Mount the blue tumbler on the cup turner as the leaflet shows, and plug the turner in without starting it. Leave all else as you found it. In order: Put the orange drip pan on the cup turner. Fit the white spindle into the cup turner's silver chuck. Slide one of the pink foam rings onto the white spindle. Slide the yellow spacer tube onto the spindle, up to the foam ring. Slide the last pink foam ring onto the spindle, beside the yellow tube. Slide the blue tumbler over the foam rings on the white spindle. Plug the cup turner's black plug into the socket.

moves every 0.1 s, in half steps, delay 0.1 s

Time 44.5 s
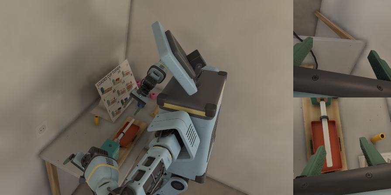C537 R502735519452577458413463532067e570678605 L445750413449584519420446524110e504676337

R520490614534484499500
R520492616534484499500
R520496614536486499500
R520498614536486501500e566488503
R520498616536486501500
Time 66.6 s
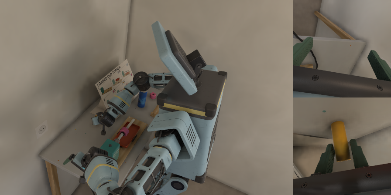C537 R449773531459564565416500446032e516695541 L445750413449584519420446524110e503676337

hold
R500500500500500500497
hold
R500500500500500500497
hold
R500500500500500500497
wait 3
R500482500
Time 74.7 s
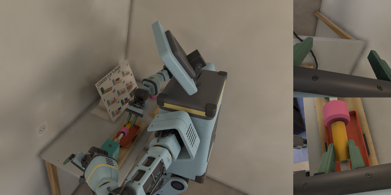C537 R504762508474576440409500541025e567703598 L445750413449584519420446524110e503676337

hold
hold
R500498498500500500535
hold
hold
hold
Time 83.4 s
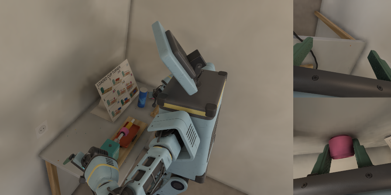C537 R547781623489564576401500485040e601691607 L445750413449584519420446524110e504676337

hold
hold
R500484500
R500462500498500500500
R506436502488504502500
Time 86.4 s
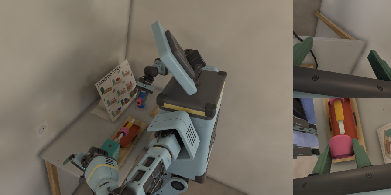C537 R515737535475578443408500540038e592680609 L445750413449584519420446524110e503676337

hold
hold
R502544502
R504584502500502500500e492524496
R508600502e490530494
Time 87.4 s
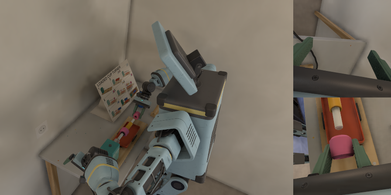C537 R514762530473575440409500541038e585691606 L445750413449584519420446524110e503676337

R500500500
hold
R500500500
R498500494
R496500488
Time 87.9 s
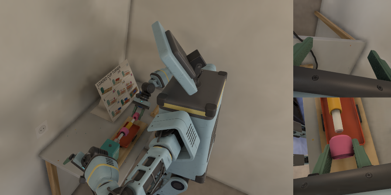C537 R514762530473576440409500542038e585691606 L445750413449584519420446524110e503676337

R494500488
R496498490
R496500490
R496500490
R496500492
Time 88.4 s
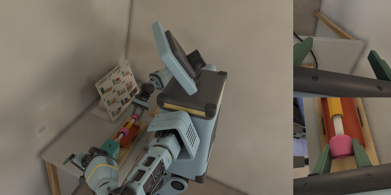C537 R513762527473576440409500542038e582692606 L445750413449584519420446524110e503676337

R496500492
R496500490
R496498488
hold
R496498490
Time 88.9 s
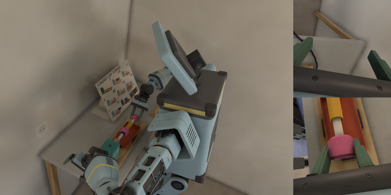C537 R512762526473576441409500542043e580692605 L445750413449584519420446524110e503676337

R498500494500500500497
hold
R500500502
R500500502500500500497
R500500500500500500508
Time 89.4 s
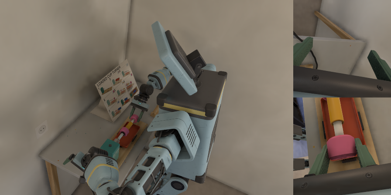C537 R511762524473576441409500542047e580692605 L445750413449584519420446524110e503676337

R500500500500500500508
hold
R498500496500500500508
R492500480
R485498466
R483498464500500500508
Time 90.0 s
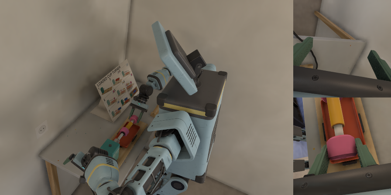C537 R510762522473576441409500542048e578693605 L445750413449584519420446524110e503676337

R487500472
R494500486
hold
hold
R500500498
R500500498500500500517
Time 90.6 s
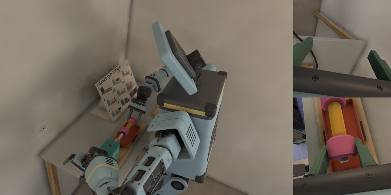C537 R508762517473576441409500542049e573695603 L445750413449584519420446524110e503676337

hold
hold
hold
hold
hold
R504478508500500500517
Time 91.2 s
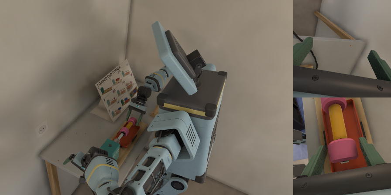C537 R508762517473576441409500542066e573695603 L445750413449584519420446524110e503676337

R508456516
R511440526506500498500e518456516
R511436534514500494500
R509452542524500490500
R511474548530500485500
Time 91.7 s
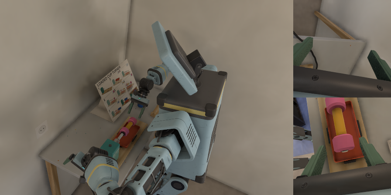C537 R510749523475581446409500542073e577687606 L445750413449584519420446524110e504676337

R511484552534500483500
R509488552534500483500
R509488554534500483500
R511488554534502483500
R511488556534500483500
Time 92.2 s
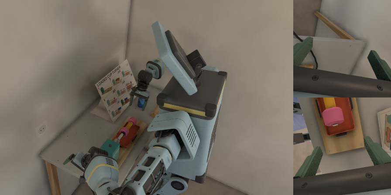C537 R514744539490597477410501543083e572677606 L445750413449584519420446524110e503676337

R509488556534500483500e476470494
R509486556534500485500e474470493
R511486554534500485500e476474492
R511486554536502483500
R511482556536502483500
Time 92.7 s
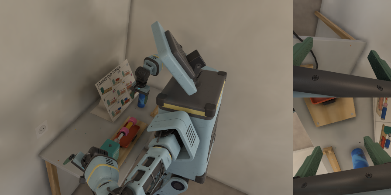C537 R517741553504600505410501544083e568672605 L445750413449584519420446524110e503677337

R511484556534500483500
R511482556534500483500
R511482556534500483500
R509482554534500485500
R509482554534500485500e478476486
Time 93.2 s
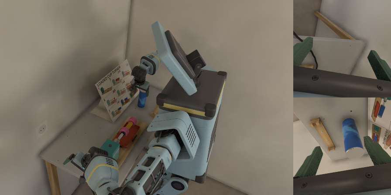C537 R520735569520590539410501545083e561666602 L445750413449584519420446524110e503676337

R509480554534502483500e474462483
R509478554534502483500e474460481
R511482552534500483500e472464479
R509500546532500485500e470482481
R507518536528500489500
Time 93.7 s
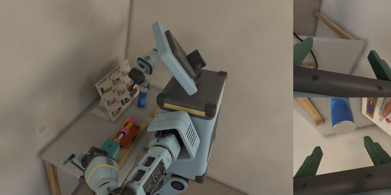C537 R523731583533570563411501546083e553658597 L445750413449584519420446524110e503676337

R504516522516500494500
hold
hold
R500502498500500500500
R500506500
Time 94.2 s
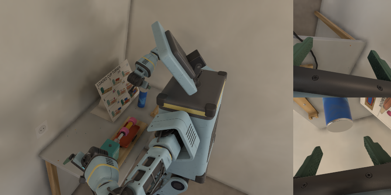C537 R524733586535564568411500546083e551659596 L445750413449584519420446524110e504676337

R504530514
R509556526
R508564522
R506560512
R504556506
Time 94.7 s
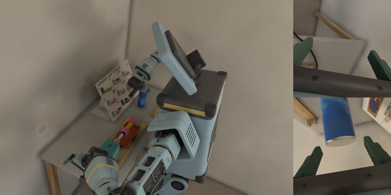C537 R525745590535564568411500546083e551665597 L445750413449584519420446524110e503677337

R502554504
R500544502e488522492
R500534502e488514492
R500518500
hold
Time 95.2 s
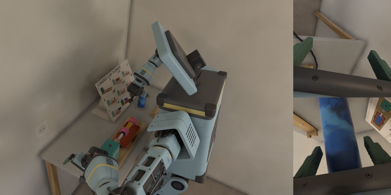C537 R525757591535564568411500546083e548673595 L445750413449584519419446524110e503677337

hold
R500500500
R500500500500500500495
hold
hold
R500500500500500500495
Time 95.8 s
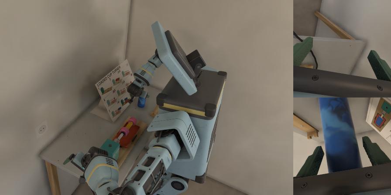C537 R525757591535564568411500546078e548673595 L445750413449584519420446524110e503676337

hold
R500500500500500500495
hold
R500500500500500500495
hold
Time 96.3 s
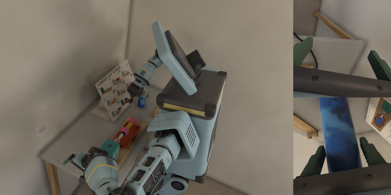C537 R525757591535564568411500546063e548673595 L445750413449584519420446524110e503676337

R500500500500500500495
hold
R500500500500500500495
hold
hold
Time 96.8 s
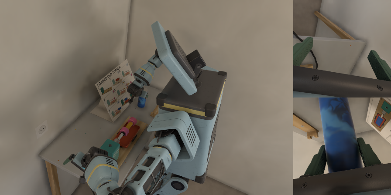C537 R525757591535564568411500546058e548673595 L445750413449584519420446524110e503676337

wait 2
R500484500
R500466500498500500500
R498458498490500504500
R498462496480500508500
R498468494472500513500
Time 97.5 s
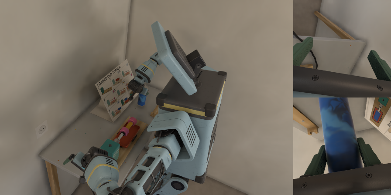C537 R525750591533569565411500546058e551669597 L445750413449584519420446524110e504676337

R498478490468500515500
R500492484468498515500
R500504478468498515500
R499512474468500515500
R499516472466500515500e546506515
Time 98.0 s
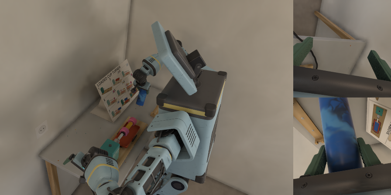C537 R525748586522588542410501544058e567665604 L445750413449584519420446524110e504676337

R499520472466498515500e546506513
R499520472468500517500
R499518470468500517500
R501518470468498515500
R499516470466498515500
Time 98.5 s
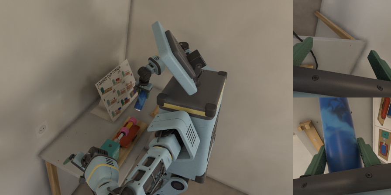C537 R525753578506599510410501543058e582669608 L445750413449584519420446524110e503676337

R499516472466500515500
R499516472468500515500
R499514470468500515500
R499512470466498517500
R499514472466498515500
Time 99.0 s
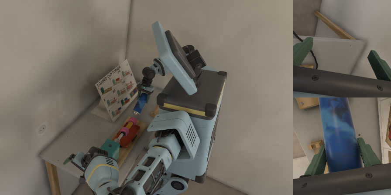C537 R524757570493598482409501542058e592673609 L445750413449584519420446524110e504676337

R501514472468500515500
R499512472468500515500
R499512470466500517500
R499510470466500515500
R495508466470498515500
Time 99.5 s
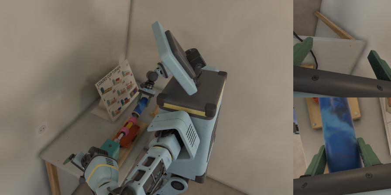C537 R524761562479584451409501541058e600678609 L445750413449584519420446524110e503676337

R489504462476498512500e492510500
R491502474486500506500
R496498490
hold
hold
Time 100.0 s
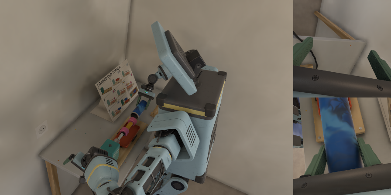C537 R522762557474577442409500540058e599680609 L445750413449584519420446524110e503676337

R502500486498500500500
R503502474498502500500
R505502470
R503500472498502502500
R500500476
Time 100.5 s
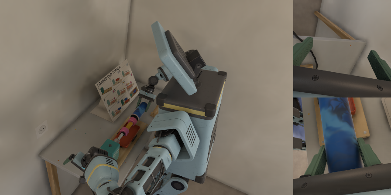C537 R523762551473576441409500542058e598680609 L445750413449584519420446524110e503676337

R496498482
R496498488
R496500490
R496500488
R496498488
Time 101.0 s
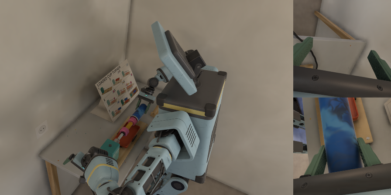C537 R522762547473576441409500542058e596681609 L445750413449584519420446524110e503676337

R494498488
R494500488
hold
hold
hold
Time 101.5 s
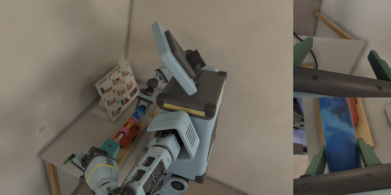C537 R521762545473576441409500542058e594681609 L445750413449584519420446524110e503677337

R489498474e472496499
R479498448
R473498439
R473498441
R473496441
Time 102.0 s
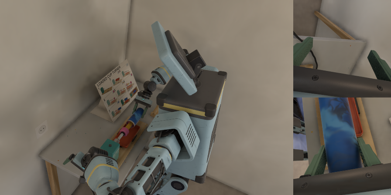C537 R516762534473576441409500542058e585681608 L445750413449584519419446524110e503676337

R475498441
R475498441e434502481
R475498443
R479498452
R485498464
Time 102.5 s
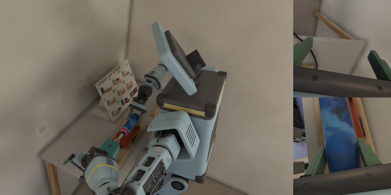C537 R508762517473576441409500542058e565683603 L445750413449584519419446524110e503677337

R487498474
R492498478
R494498488
hold
hold
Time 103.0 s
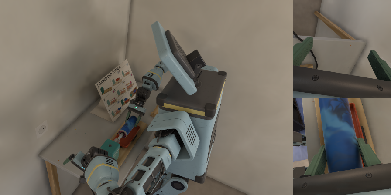C537 R506762513473576441409500542058e561685601 L445750413449584519420446524110e503676337

hold
R500500496500500500522
hold
hold
hold
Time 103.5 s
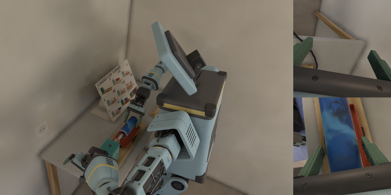C537 R506762513473576441409500542079e561685601 L445750413449584519420446524110e504676337

hold
hold
hold
hold
R504468510 L478514506490508506460
R508434518 L464530511480516514460
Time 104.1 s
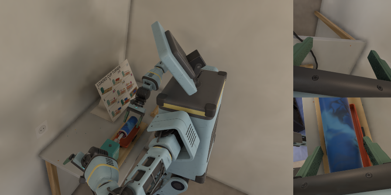C537 R507761513473576441409500542080e562683602 L445750413449584519420445525110e502678338

R510420522 L490542500476518516460
R516424520e538450517 L528548483476518518466
R528426517e546454515 L549548473476520518500
R536428517 L553548471474520519500
R540432517 L553546473474520519500
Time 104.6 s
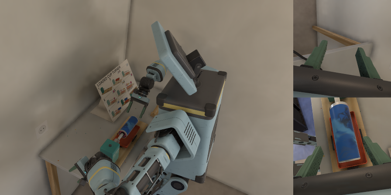C537 R512740519472576441409500542080e575671607 L448762410438578511436442551057e501683339

R538440517 L553544475474520519500
R524462509 L553542473474520519500
L555542473474520519500
L555540475474520519500
L558538477476520518500
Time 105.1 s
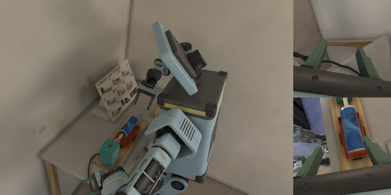C537 R519730521473576441409500542080e584668608 L461773403428569507456447572057e503687339

L562534481474520521500
L566530487474520521500
L568520497474520519500
L568508507474520519500e502548516
L562488523474520519500
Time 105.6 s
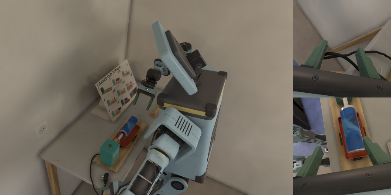C537 R518730521473576441409500542080e584668608 L479781399418556507481460590057e505698341

L553470539476520518500
L539458549476520518500
L525450553474520519500
L517444556474520519500
L511446558476520518500
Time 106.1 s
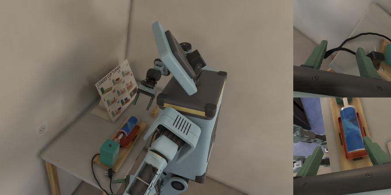C537 R518730521473576441409500542080e584668608 L491772409411543512504481598057e506710346

L505462564478518516500
L499478564482514512500e499542530
L497490540490508508500e504526518
L498496512
hold
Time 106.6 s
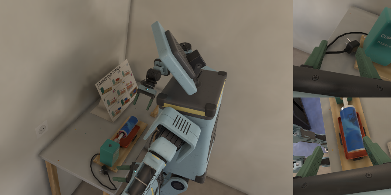C537 R518730521473576441409500542080e584668608 L493763424408534518519500598057e505718353

hold
L492504504498516496486
L484508510496530492500
L480510510494536492500
L482510510494536492500
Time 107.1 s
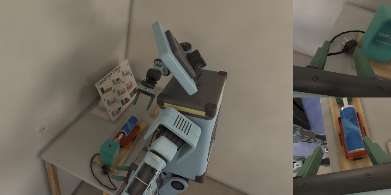C537 R518730521473576441409500542080e584668608 L491765426413538530533501594043e503709348

L482510510494536490500
L484510510494536490500
L484510508494536492500
L484510508496536492500
L484510508496536490500
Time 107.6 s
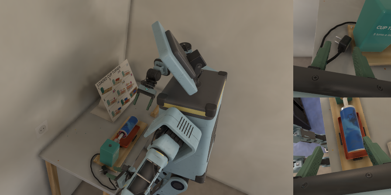C537 R518730521473576441409500542080e584668608 L486767428430546555563503578043e503693340

L486508508494536490500
L486508508494538492500
L488508506494534492500
L492506504496522494500
L498502502
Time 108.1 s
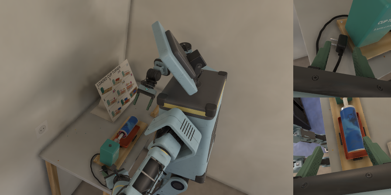C537 R518730521473576441409500542080e584668608 L482770430453554570583501555043e505685338

hold
hold
L496516508
L490534516
R500500500 L488536518500502500500
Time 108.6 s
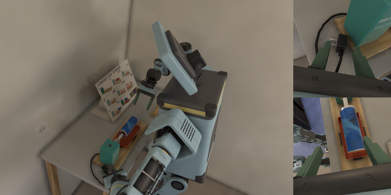C537 R518730521473576441409500542080e584668608 L482771431456554571585500552043e504686338

L490530516
L492526516
L492522514
L494512508
hold
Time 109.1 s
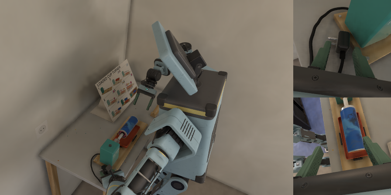C537 R518730521473576441409500542080e584668608 L479779436457555572586500552043e500694343

hold
hold
L494502504502500500492
L492502508
L494500506
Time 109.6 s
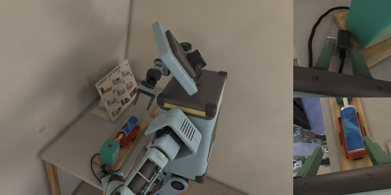C537 R518730521473576441409500542080e584668608 L478780436457555572586499552035e499695343

hold
hold
L500500502
hold
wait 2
L498500500500500502495
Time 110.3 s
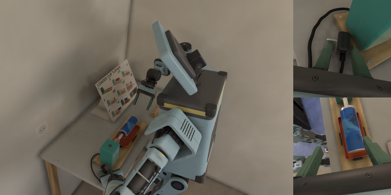C537 R518730521473576441409500542080e584668608 L478780437457555572586499552035e499695343

hold
hold
L500500502502500500495
hold
L500500500500502500495
